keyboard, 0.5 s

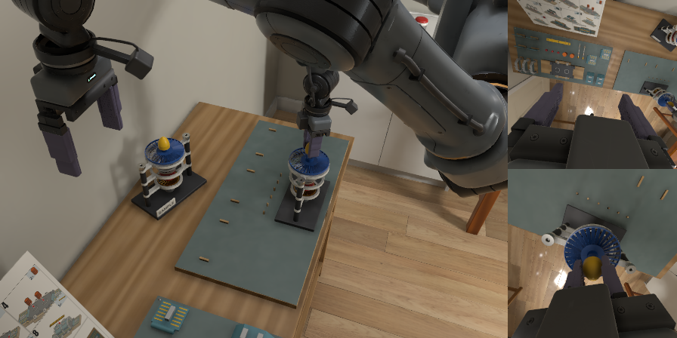R 175 810 966, -1 100 0, -23 -1 97, 30. L -210 417 499, 0 100 0, 32 0 95, 94. Base. Camera 1042, 2 68 73, 100 -3 0

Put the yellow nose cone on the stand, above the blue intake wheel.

R> a1 f10 x30
